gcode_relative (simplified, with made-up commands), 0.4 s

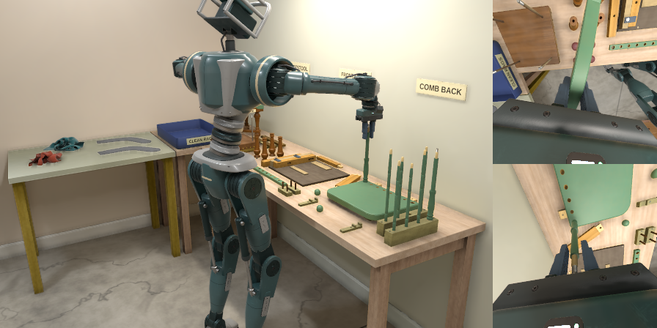R 550 -288 255, -1 0 -100, -96 28 1, 25. L 453 485 346, 1 -1 -100, -56 -83 0, 19. Base. Camera -1103 -1348 765, 63 71 -31, 74 -67 -3

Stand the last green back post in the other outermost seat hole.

T1 G91 G1 X-1.3 Y-2.8 Z66.5 A0.0 B0.0 C0.0 S34.1
T2 G91 G1 X0.0 Y0.0 Z0.0 A0.0 B0.0 C0.0 S0.1
